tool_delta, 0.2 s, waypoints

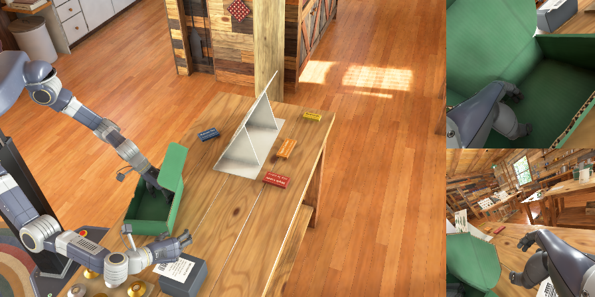R -243 1037 769, 13 52 84, 99 -7 -11, 52, tips 15 13 124, 23 80 125, 6 80 125, -10 40 66, -22 39 60. L -345 1152 1033, -1 100 0, -91 0 41, 53, tips 15 -13 125, 24 -81 125, 6 -80 125, -10 -40 66, -21 -39 59. Base. Camera 1169, -6 66 75, 100 9 0

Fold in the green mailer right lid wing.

R494514513500502502500i500500500m500500500r500500500l500500500 L498501513498500500503t501498500i500499500m499490502r500500500l500500499 B500500500
